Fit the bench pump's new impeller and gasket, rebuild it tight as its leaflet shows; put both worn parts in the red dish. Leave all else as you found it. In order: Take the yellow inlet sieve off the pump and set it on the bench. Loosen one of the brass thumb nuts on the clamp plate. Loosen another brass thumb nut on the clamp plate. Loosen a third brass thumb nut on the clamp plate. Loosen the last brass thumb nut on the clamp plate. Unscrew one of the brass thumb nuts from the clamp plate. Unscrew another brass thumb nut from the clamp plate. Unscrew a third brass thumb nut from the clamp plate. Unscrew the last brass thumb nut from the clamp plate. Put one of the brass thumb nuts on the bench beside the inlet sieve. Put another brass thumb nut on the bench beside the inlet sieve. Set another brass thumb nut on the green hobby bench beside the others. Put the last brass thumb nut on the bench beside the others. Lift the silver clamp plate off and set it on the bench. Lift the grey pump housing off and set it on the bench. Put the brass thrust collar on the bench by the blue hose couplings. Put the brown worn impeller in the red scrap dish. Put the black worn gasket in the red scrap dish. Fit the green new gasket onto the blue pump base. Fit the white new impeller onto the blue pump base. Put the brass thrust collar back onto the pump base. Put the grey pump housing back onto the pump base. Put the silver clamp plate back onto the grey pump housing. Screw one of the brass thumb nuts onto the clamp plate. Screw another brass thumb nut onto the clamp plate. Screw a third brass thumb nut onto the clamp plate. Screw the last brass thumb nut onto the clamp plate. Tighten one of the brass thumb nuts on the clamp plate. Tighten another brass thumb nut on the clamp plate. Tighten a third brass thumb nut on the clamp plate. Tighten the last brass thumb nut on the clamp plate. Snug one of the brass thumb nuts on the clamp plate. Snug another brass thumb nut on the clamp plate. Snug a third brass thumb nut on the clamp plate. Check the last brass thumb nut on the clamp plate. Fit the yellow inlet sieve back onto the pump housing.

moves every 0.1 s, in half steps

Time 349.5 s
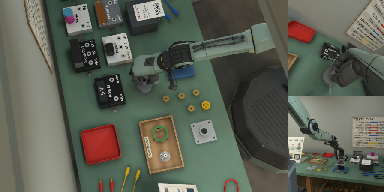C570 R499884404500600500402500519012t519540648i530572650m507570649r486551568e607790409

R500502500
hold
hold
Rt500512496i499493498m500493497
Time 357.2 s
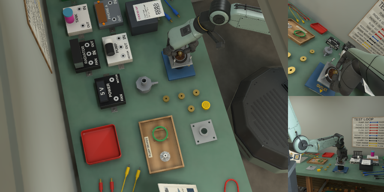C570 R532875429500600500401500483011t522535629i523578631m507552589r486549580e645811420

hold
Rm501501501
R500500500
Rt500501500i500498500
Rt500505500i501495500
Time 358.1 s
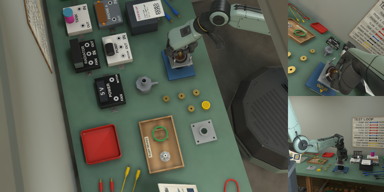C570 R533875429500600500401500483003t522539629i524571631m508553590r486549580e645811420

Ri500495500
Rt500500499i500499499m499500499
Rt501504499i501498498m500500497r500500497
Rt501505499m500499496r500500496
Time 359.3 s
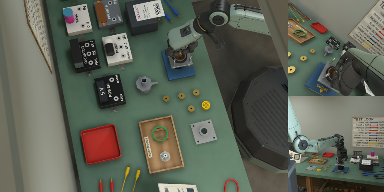C570 R532875429500600500401500483002t522540629i525568631m508553579r486550571e645811420

hold
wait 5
R500498500
R500494500
R500490502
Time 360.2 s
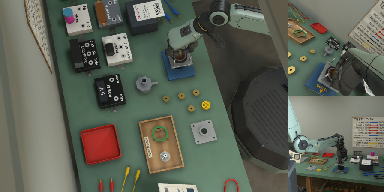C570 R532874429500600500401500483002t522540629i525568631m508553579r486550570e645811420

R500488502
R500486500i500497498r500501499
R500482500t501503499r500501500
R500476500i500498499m500500501r500500501
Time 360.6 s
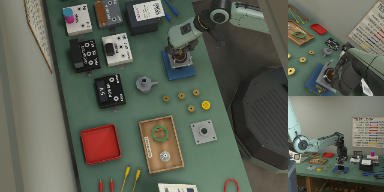C570 R532871429500600500401500483002t522540629i525568631m508553579r486551569e645811420

R502474500m500500502r500499502
R502476500m500500503r500499502
R500486500
hold
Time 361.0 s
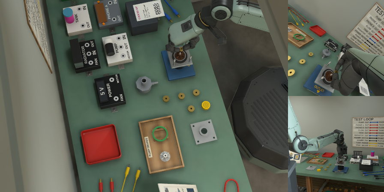C570 R533867429500600500401500483002t522540629i524568631m508553581r486550572e646811420

hold
hold
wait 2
R500478500
R502458504
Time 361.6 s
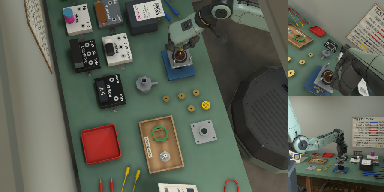C570 R532863429500600500401500483002t522540629i524568631m508553581r486550572e645811420

R507456529
R514466556
R517490579
R518518589
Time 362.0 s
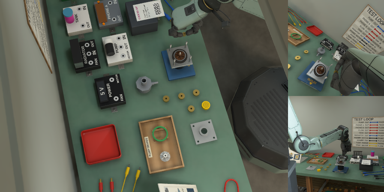C570 R536859443500600500401500483002t522540629i524568631m508553581r486550572e645810423

R518538589500502500500i501497498m500500499
R518548583t501505498i501496498r500500499
R518558573m500500498r500501498
R515562562m500500498
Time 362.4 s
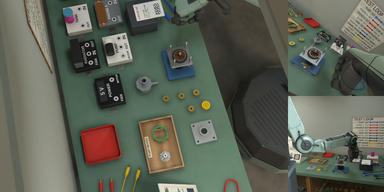C570 R539869458500600499401500484001t522540629i525568631m508553580r486550571e644809429

R511558546502502500500m500500498
R507550527
R503538510
R500526502
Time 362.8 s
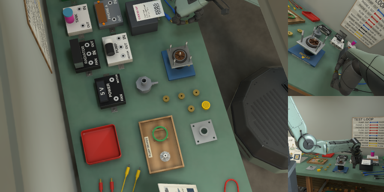C570 R540881466500600500401500484001t522540629i525568631m508553579r486551570e643808432

R500522498t501504499
R500524498500500500500t501503499i500497499m500500501
R500526500m500500502r500499502
R500524500
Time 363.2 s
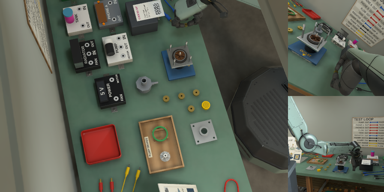C570 R540886465500600500401500484002t522540629i524568631m508553580r486550571e641808433

R500524500m500500502r500499502
R502524500
R502524500
R500524500
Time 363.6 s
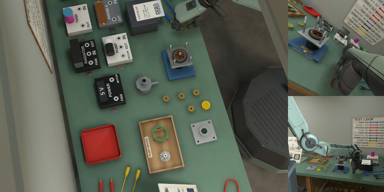C570 R541892465500600500401500484002t522540629i524568631m508553581r486550572e640807434

R498522500
R500524498
R502524498
R500520500
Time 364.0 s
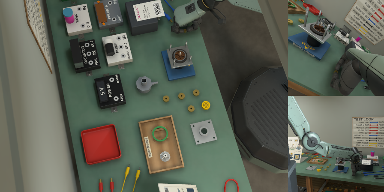C570 R541897465500600500401500484002t522540629i524568631m508553581r486550572e638806435

R500510502
hold
hold
R500500498
hold
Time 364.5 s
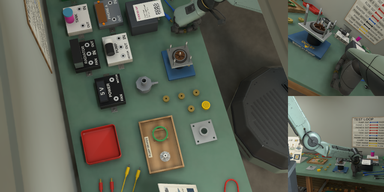C570 R541898465500600500401500484002t522540629i524568631m508553581r486550572e637806435

hold
Rt500501499i500498499
Rt500501500i500499500
Rt500499500i500501500
hold
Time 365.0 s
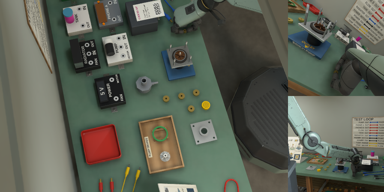C570 R541898465500600500401500484003t522539629i524569631m508553581r486550572e637806435

Rt500499500i500501500
Rt500499500i500502500
Rt500495500i499506500
Rt500493500i499509499m500500503r500499504
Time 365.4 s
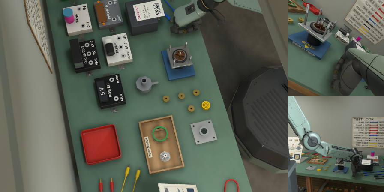C570 R541898465500600500401500484006t522537629i524571631m508553581r486550572e637806435

Rt500496500i499507499m500499506r500499505
Rt500499500m500500506r500499506
Rt500502500m500500505
hold
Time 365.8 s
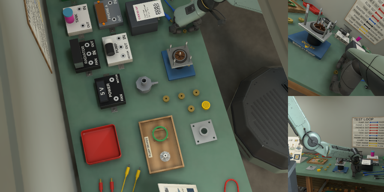C570 R541898465500600500401500484013t522533629i523578630m508552588r486548578e637806435

Rr500500501
Rm500500501
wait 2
R500478500t500496500i499504500
R500454500t500493501i499507500
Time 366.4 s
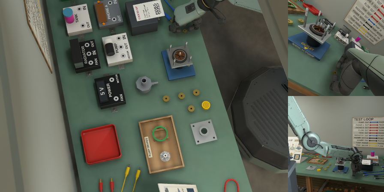C570 R540895465500600500401500484015t522533629i523581630m508552589r486548579e638806435

R500442500t500493500
R502438498
R500434498t500499499
R499432494
